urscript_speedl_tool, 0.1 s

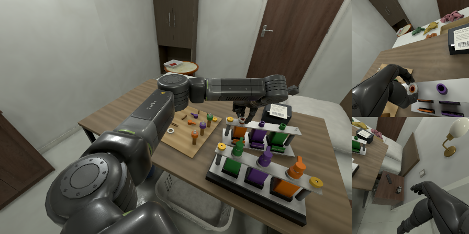R 483 207 -149, 0 100 0, 81 0 59, 96, tips 15 -12 123, 21 106 124, 4 106 125, -13 107 122, -28 104 102. L 287 416 507, 2 100 0, 18 0 -98, 28, tips 15 -24 124, 23 -66 126, 7 -68 125, -10 -41 60, -21 -40 55. Base. Head 54 37. Camera 1397, -2 62 78, 100 3 0

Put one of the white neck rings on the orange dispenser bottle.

speedl(in_tool([0.000, 0.000, 0.000, 0.00, 0.00, 0.00]), a=5) # right
rq_move(0) # right
set_thumb([0.000, 0.000, 0.000]) # right
set_index([0.000, 0.000, 0.000]) # right
set_middle([0.000, 0.000, 0.000]) # right
set_ring([0.000, 0.000, 0.000]) # right
set_little([0.000, 0.000, 0.000]) # right
speedl(in_tool([-0.002, 0.000, 0.045, 0.00, 0.00, 0.00]), a=5) # left
rq_move(220) # left
set_thumb([0.000, 0.000, 0.000]) # left
set_index([0.000, 0.000, 0.000]) # left
set_middle([0.000, 0.000, 0.000]) # left
set_ring([0.000, 0.000, 0.000]) # left
set_little([0.000, 0.000, 0.000]) # left
set_base([0.000, 0.000, 0.00])
set_head([0.00, 0.00])
